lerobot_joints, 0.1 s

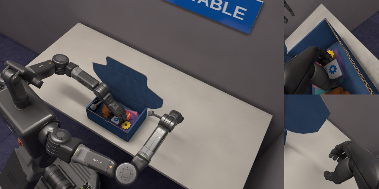R joints 68 68 -55 82 83 -60 -6, 560 -444 976, 6 2 -100, 96 26 7, 40, tips 14 19 124, 21 74 126, 4 74 125, -13 74 122, -27 77 110. L joints 75 7 -90 88 69 -50 6, 409 -158 843, 0 0 -100, -23 97 0, 50, tips 15 -15 124, 21 -80 126, 4 -81 125, -12 -81 122, -27 -77 109. Torso joints 282. Base. Camera -138 -850 2297, 44 40 -81, 71 -70 4
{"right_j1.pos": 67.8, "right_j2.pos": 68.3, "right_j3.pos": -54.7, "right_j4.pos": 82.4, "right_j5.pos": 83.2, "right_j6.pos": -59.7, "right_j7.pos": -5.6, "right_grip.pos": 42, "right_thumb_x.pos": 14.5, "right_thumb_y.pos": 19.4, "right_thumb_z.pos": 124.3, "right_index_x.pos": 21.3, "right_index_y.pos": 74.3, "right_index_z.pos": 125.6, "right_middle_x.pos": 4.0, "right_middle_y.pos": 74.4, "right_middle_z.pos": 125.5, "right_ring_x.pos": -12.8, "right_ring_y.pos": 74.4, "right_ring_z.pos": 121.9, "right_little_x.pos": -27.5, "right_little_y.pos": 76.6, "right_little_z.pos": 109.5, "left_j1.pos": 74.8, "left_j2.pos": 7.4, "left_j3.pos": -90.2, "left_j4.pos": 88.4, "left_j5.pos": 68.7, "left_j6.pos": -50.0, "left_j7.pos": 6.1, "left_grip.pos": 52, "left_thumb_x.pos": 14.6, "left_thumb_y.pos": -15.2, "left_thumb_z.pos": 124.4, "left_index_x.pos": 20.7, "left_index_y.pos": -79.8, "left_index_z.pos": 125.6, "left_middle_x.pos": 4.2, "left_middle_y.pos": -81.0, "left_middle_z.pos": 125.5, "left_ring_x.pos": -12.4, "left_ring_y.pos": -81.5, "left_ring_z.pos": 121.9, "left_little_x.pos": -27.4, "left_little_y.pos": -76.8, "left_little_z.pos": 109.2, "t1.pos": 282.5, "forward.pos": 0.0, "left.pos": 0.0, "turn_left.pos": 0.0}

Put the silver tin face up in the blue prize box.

{"right_j1.pos": 67.8, "right_j2.pos": 68.3, "right_j3.pos": -54.7, "right_j4.pos": 82.4, "right_j5.pos": 83.3, "right_j6.pos": -59.7, "right_j7.pos": -5.6, "right_grip.pos": 42, "right_thumb_x.pos": 14.7, "right_thumb_y.pos": 19.8, "right_thumb_z.pos": 124.3, "right_index_x.pos": 21.2, "right_index_y.pos": 73.7, "right_index_z.pos": 125.6, "right_middle_x.pos": 4.0, "right_middle_y.pos": 74.0, "right_middle_z.pos": 125.5, "right_ring_x.pos": -12.8, "right_ring_y.pos": 74.0, "right_ring_z.pos": 121.9, "right_little_x.pos": -27.4, "right_little_y.pos": 75.9, "right_little_z.pos": 109.5, "left_j1.pos": 74.4, "left_j2.pos": 7.3, "left_j3.pos": -90.4, "left_j4.pos": 88.2, "left_j5.pos": 68.3, "left_j6.pos": -49.7, "left_j7.pos": 5.9, "left_grip.pos": 37, "left_thumb_x.pos": 14.5, "left_thumb_y.pos": -32.4, "left_thumb_z.pos": 122.2, "left_index_x.pos": 21.1, "left_index_y.pos": -68.9, "left_index_z.pos": 124.3, "left_middle_x.pos": 4.4, "left_middle_y.pos": -76.2, "left_middle_z.pos": 124.2, "left_ring_x.pos": -12.2, "left_ring_y.pos": -79.3, "left_ring_z.pos": 121.8, "left_little_x.pos": -27.6, "left_little_y.pos": -77.0, "left_little_z.pos": 109.1, "t1.pos": 282.5, "forward.pos": 0.0, "left.pos": 0.2, "turn_left.pos": 0.0}
